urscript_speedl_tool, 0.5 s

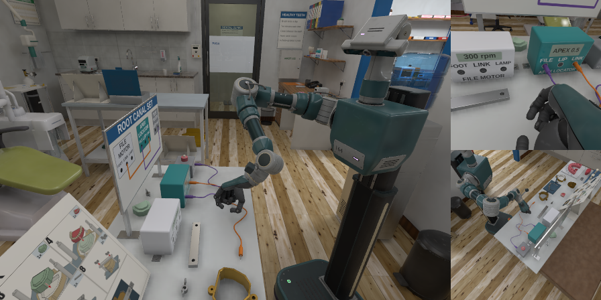R 13 521 604, -20 89 -42, -84 6 54, 14, tips 17 27 106, 17 67 108, 6 43 74, -10 40 66, -21 39 60. Base. Camera 1424, 1 43 90, 100 -2 0

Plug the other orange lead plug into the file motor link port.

speedl(in_tool([0.049, -0.140, 0.068, 0.26, -0.03, -0.67]), a=5)
rq_move(219)
set_thumb([0.000, 0.000, 0.000])
set_index([0.000, 0.000, 0.000])
set_middle([0.000, 0.000, 0.000])
set_ring([0.000, 0.000, 0.000])
set_little([0.000, 0.000, 0.000])
set_base([0.000, 0.000, 0.000])
